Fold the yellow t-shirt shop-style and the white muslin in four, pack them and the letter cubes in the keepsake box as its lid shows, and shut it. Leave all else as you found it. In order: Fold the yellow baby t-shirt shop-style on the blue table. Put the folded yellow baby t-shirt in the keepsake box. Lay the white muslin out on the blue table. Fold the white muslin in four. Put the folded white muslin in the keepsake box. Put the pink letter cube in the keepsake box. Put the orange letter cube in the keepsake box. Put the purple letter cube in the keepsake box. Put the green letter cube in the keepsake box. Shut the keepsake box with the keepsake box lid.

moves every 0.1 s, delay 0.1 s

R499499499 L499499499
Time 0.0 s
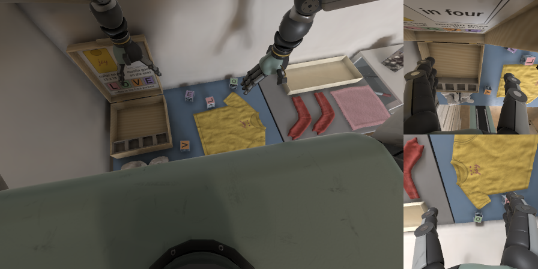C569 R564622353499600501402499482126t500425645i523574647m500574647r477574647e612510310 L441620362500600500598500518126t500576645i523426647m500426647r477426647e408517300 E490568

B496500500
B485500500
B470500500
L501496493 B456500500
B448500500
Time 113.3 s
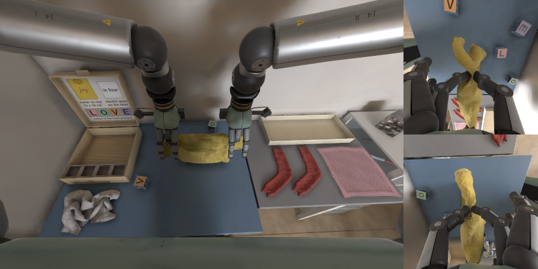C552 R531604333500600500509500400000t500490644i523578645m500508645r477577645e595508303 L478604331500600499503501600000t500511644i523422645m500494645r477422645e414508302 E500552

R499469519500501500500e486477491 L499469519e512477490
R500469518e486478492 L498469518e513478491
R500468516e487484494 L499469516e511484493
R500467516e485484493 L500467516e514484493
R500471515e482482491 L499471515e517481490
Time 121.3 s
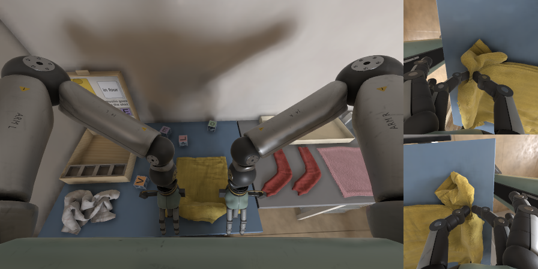C552 R532659282500599483501483401000t500490644i523578645m500508645r477577645e588546317 L477659281501599483499517599000t500511644i523422645m500494645r477422645e421546316 E500552

R501512499508500500500e495514502 L499512499508500500500e505515503
R500511499508500500500e496516501 L499512499508500500500e505516502
R499507500505500500500e499511502 L500507499e502510501
L501501500502500500500e500503501
hold
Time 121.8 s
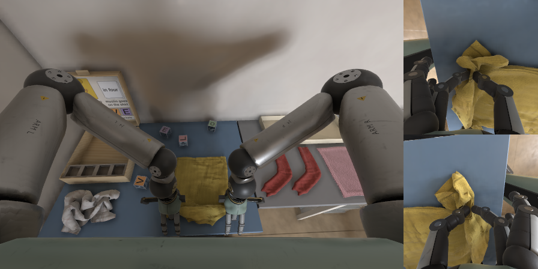C552 R532664282500600493501493400000t500490644i523578645m500508645r477577645e586552318 L477664282501600493499507600000t500511644i523422645m500494645r477422645e423552317 E500552

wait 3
Rm500486493r500501500 Lm500513494r500499500
Rt500502498i500507497m500494496r500507497 Lt500498498i500493497m500505497r500492496
Rt500490500i500514492m500508500r500518490 Lt500509501i500483491m500490501r500483491
Rt500483501i500518489m500517501r500518489 Lt500516502i500477485m500481502
Rt500481501i500514491m500519502 Lt500517501i500483488m500479502r500487491
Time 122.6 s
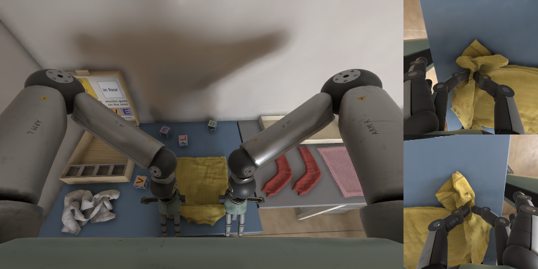C552 R532663282500600493501493400019t500481644i523592637m500518646r477594636e586552318 L477664282501600493499507600020t500520645i523403634m500483646r477406637e423552317 E500552

Rt500488501i500510493m500513501r500510492 Lt500511501i500491492m500487501r500493494
Ri500507495m500505501r500507494
Ri500506495 Li500497497r500495496
Rr500503498
hold
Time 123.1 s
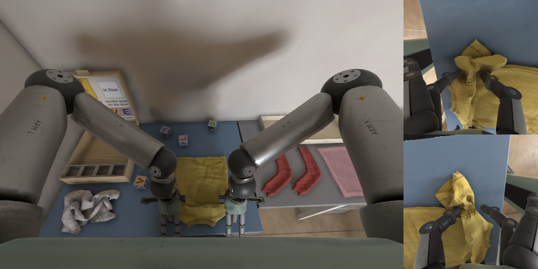C552 R532663282500600493501493400036t500472645i523602630m500526647r477602629e586552318 L477664282501600493499507600036t500527645i523401632m500474647r477403634e423552317 E500552

Lr500496497
Li500496496r500496496
hold
R500497499 L500497499
R501488499499500500500 L499488499498500501500
